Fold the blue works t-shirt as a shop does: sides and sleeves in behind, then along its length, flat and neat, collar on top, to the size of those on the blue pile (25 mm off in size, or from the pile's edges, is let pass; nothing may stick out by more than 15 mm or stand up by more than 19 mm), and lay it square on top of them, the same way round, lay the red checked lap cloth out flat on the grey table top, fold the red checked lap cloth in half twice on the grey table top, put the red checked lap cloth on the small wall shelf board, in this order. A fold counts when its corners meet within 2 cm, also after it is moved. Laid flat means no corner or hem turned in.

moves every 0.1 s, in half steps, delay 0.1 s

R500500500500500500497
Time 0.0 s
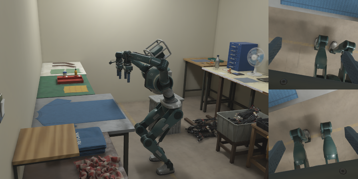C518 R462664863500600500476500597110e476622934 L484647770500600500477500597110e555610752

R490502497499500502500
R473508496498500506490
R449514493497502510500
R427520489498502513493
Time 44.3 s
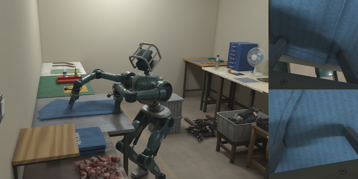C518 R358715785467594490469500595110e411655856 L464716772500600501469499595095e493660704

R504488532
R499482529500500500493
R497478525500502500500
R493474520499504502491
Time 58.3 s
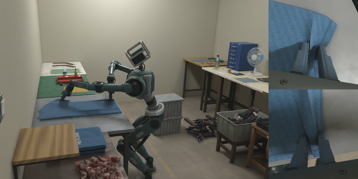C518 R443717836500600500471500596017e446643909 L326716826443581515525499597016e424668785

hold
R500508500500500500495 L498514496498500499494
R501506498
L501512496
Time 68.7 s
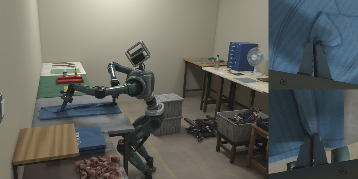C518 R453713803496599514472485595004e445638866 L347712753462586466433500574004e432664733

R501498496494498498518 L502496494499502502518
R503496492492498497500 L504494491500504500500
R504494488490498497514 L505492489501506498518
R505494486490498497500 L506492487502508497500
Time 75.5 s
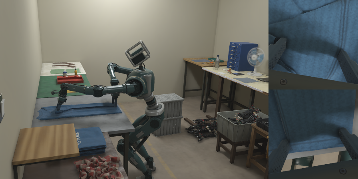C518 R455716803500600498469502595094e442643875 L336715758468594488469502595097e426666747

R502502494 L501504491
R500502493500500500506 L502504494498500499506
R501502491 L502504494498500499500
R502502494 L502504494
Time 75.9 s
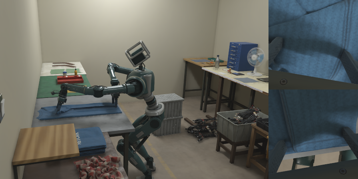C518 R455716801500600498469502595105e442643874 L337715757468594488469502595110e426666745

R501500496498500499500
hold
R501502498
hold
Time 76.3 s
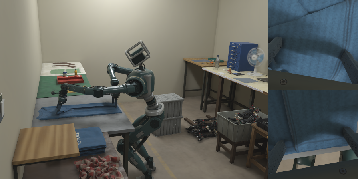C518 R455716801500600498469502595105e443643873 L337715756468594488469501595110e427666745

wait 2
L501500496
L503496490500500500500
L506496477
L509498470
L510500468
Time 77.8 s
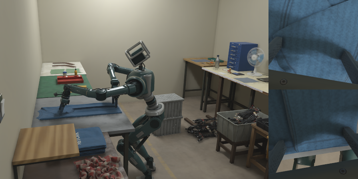C518 R455716801500600498469502595105e443643873 L346714748467594489469501595110e434667730

L527500524501500498497
L530502516
L534502504500500500492
L534502497
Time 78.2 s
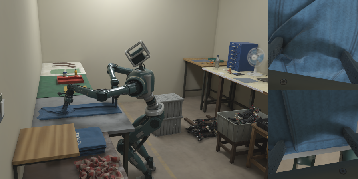C518 R455716801500600498469502595105e443643873 L352714753468594489469500595107e436668726

L533502492500500500490
L533502489501502498490e524492470
L533500484501500498490e522490472
L532500483e523500475
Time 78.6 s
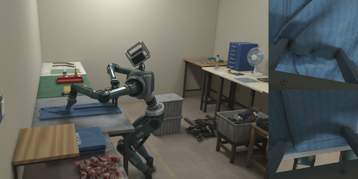C518 R455716801500600498469502595106e443644873 L359714752467594489469500595090e441667720

L532502483498500499490e526502474
L532502483498500499490
L532500483500500500490
L530500485500500500490
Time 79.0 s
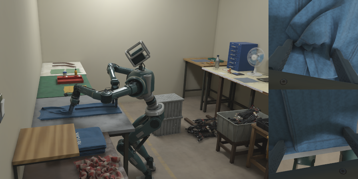C518 R455716801500600498469502595105e443644873 L367714748468594488469501595068e448667713

L530500485501500498490
L526492487501500498490
L523482489500500497490
L520474492501500496494
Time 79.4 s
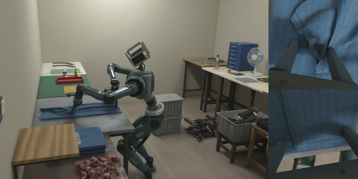C518 R455716801500600498469502595105e443644873 L373713745468594489469500595048e453666709

L522472493
L522472496501500496500
L523474499501500496500
L524474500501500496500
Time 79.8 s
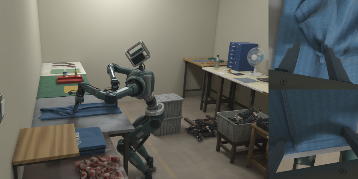C518 R455716801500600498469502595105e443644873 L378708744470595489469501595045e455665707

L526474501501500496500
L524474500503500495500
L524474500502500494500
L524474500501500496500
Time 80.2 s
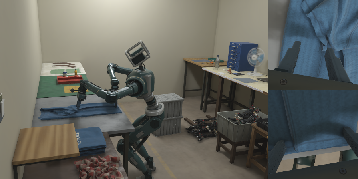C518 R455716801500600498469502595105e443644873 L383702744473596491469500595045e457663706

L524476500501500496500
L520480499
L513486499501500498500
hold
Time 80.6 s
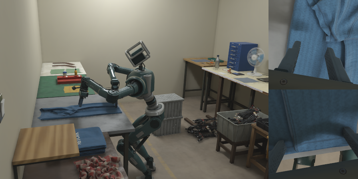C518 R455716801500600498469502595105e443644873 L388697744476597491469501595045e458662705

hold
L500500500
hold
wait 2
L494502498500506500500
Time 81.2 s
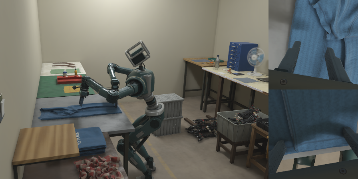C518 R455716801500600498469502595105e443644873 L389696744476597492469500595045e459662705

L488506496500512500500
L479508495500520500500
L473510493499528502500
L471510492500530503500
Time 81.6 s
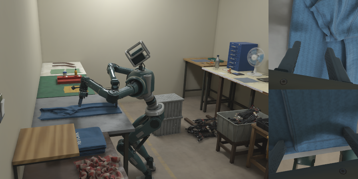C518 R455716801500600498469502595105e443644873 L386697743476597494478500597045e458662705

L473512490502530501500
L473512490502530501500
L471510492500530503500e496498502
L471510492499530502500e493496503
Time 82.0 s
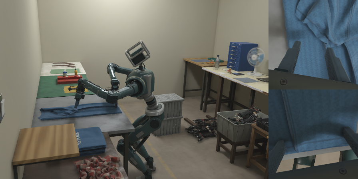C518 R455716801500600498469502595105e443644873 L380699741474597501501500600045e458663705

L471510492499530502500
L471512492500530503500
L474512491500530503500
L474512491499530502500
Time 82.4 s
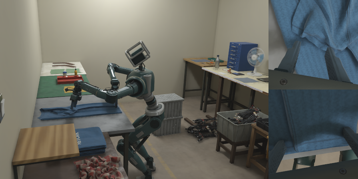C518 R455716801500600498469502595105e443644873 L374702740473596507523500597045e456663707

L473512493502530501500
L473516493502526501500
L475524490499524502500
L477536494499520502500
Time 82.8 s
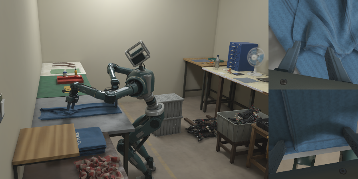C518 R455716801500600498469502595105e443644873 L368705737474596514546500589045e452665709

L483544496500512500500
L492540497
L497528498500502500500
L501514498
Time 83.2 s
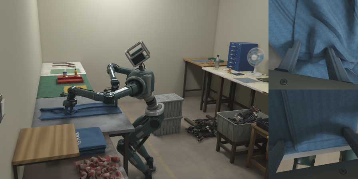C518 R455716801500600498469502595105e443644873 L365714736475596515553500585045e450668711

L500504500
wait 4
L500502500
hold
hold
L500502500
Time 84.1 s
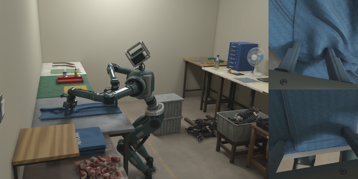C518 R455716801500600498469502595105e443644873 L365715736475596516553500585045e451668711

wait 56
L502500501500500500490
L500500503500500500490
L500500503500500500490
L500500503500500500490
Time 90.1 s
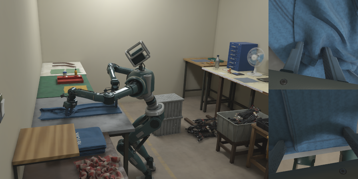C518 R455716801500600498469502595105e443644873 L365715737475596516553500585033e451668711

L502500501500500500490
L502502501500500500490
L500502503
L502502504500500500492
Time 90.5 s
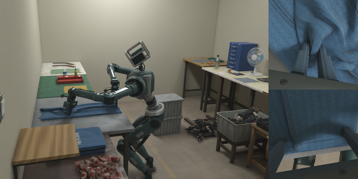C518 R455716801500600498469502595105e443644873 L365715737475596516553500585016e451668710

hold
L502500501
L500500503
L502502504
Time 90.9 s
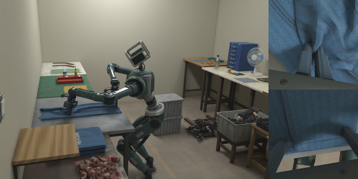C518 R455716801500600498469502595105e443644873 L366715738475596515553500585007e451668710

hold
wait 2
L500500500
L497494500
L495488504
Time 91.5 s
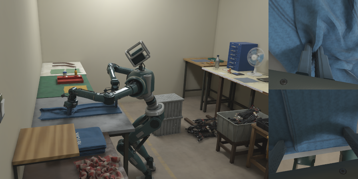C518 R455716801500600498469502595105e443644873 L366714738475596515553500585007e451668710

L491482509
L489478509500500500495
L489476509
L489474509
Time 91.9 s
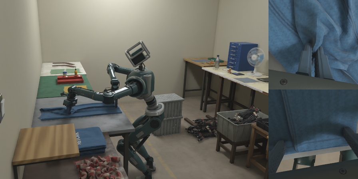C518 R455716801500600498469502595105e443644873 L364711739475596516553500585007e449667712

L490476507
L493484507
L497492505
L499496502
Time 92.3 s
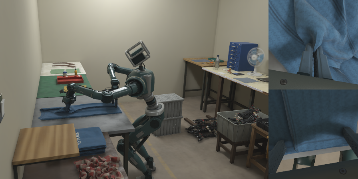C518 R455716801500600498469502595105e443644873 L362706741476596516553500585005e447666714

hold
hold
hold
L495492504500500503500
L487482511
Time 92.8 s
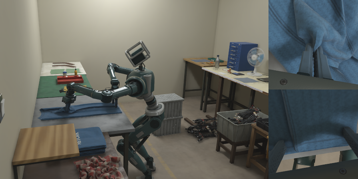C518 R455716801500600498469502595105e443644873 L362706741475596516553500585005e447665714

L480470518502498504500e482484514
L473460520502498504500e481480521
L472456522502500504500e480480525
L470456525504500505500
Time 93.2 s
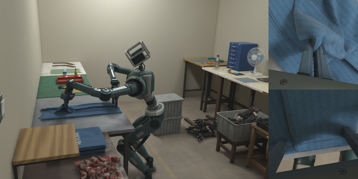C518 R455716801500600498469502595105e443644873 L357698745472595517553500585005e444663717

L470460528504498508500
L468460531505498511500
L468462534505498511500
L470464535507498510500
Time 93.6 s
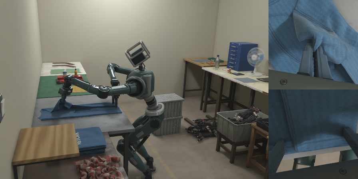C518 R455716801500600498469502595105e443644873 L350690752467592520552501586005e439659723

L470464535507498510500
L469464537506500512500
L468468541506498512500
L470472542508496513500
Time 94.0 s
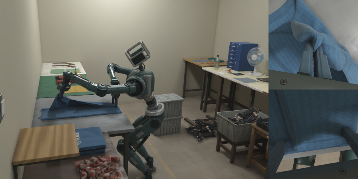C518 R455716801500600498469502595105e443644873 L344682760459588524551500586005e435657728

L470476545507496515500
L471478548507496515500
L471480548510496514500
L471480548510496514500
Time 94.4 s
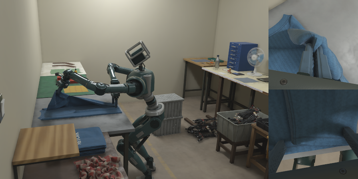C518 R455716801500600498469502595105e443644873 L337677770450582527548501588005e432656733

L471484548507496515500
L472486549507496515500
L473492552508496513500e488496524
L476500551506496512500
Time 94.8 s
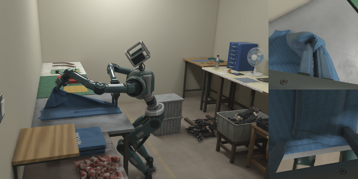C518 R455716801500600498469502595105e443644873 L331673780441575530546500589005e430657738

L477502553506496512500
L476504551506496512500
L476504551506496512500
L477504553505496511500
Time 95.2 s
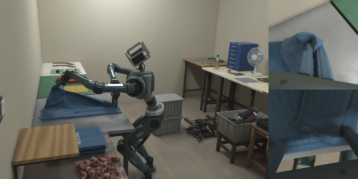C518 R455716801500600498469502595105e443644873 L326674792434569531543500590005e427657744

L480512549505496511500
L482520549504496508500
L482522549504496508500
L482520549504494508500
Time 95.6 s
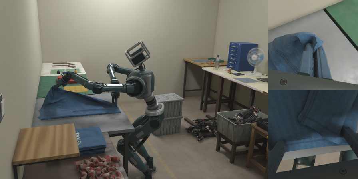C518 R455716801500600498469502595106e443644873 L322677803429563532541500591005e425660751

L484522547503494507500
L484522547503496507500
L488516538503498507500
L491512526501498506500
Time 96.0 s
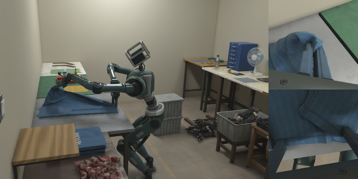C518 R455716801500600498469502595106e443644873 L318682813426559531538500592005e423662759

L494506513
R503502500498502499497
R503502500498502499496
hold
